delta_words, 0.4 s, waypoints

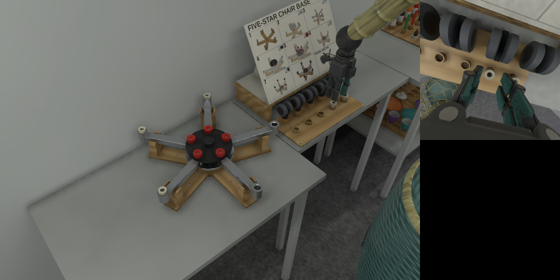R 440 953 1184, -1 100 0, 79 1 61, 40. Camera 1033, -3 71 70, 100 4 0

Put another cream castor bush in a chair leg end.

R down 40 tipaway 0
